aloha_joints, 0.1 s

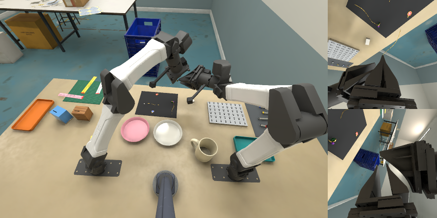R joints 16 0 129 -21 59 58, 443 -66 179, 64 72 -26, -14 44 89, 21. L joints 42 43 35 75 91 -19, 445 -24 170, 35 -29 -89, 85 51 17, 0. Camera -86 3 638, 61 2 -80, 4 -100 0
[0.737, 0.758, 0.607, 1.306, 1.596, -0.339, 0.00, 0.277, 0.003, 2.247, -0.374, 1.022, 1.007, 0.28]

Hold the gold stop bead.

[0.737, 0.758, 0.607, 1.306, 1.596, -0.339, 0.00, 0.294, 0.037, 2.243, -0.407, 1.036, 1.018, 0.28]
